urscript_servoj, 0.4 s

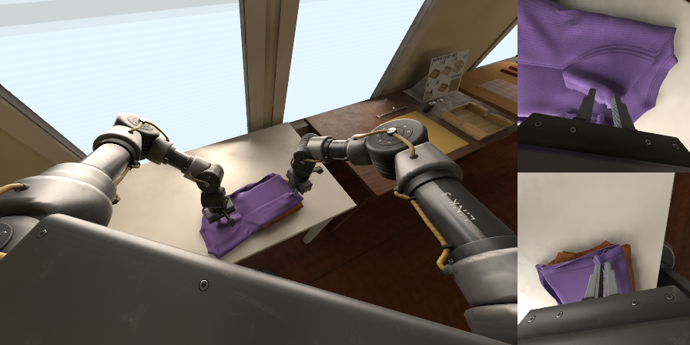R joints 82 -5 -129 65 -51 8 31, 542 -46 89, 0 0 -100, -71 -70 0, 5. L joints 70 31 -124 110 -52 -30 -152, 352 236 43, 0 0 -100, -70 71 0, 30. Torso joints 882. Base. Head 14 54. Camera 121 18 787, 56 14 -81, 25 -97 0
servoj([1.4295, -0.0817, -2.2591, 1.1387, -0.8963, 0.1336, 0.5391]) # right
rq_move(244) # right
servoj([1.2268, 0.5494, -2.1637, 1.9263, -0.9093, -0.5273, -2.6509]) # left
rq_move(186) # left
set_torso([0.882])
set_base([0.000, 0.000, 0.0000])
set_head([0.2491, 0.9499])

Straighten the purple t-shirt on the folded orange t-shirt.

servoj([1.4034, -0.0896, -2.2684, 1.0985, -0.8847, 0.1399, 0.5234]) # right
rq_move(238) # right
servoj([1.2115, 0.5551, -2.1659, 1.8906, -0.8829, -0.5191, -2.6929]) # left
set_base([0.000, 0.000, -0.0005])
